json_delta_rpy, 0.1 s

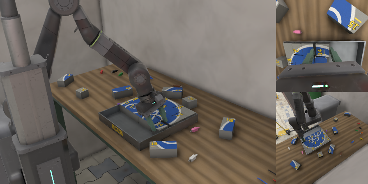R -220 -444 906, -13 -26 -96, -12 96 -25, 53. Camera -1097 134 1555, 79 -44 -43, -52 -85 -7

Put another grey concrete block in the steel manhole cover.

{"arm": {"position": {"x": 0.3, "y": -1.8, "z": 0.0}}}
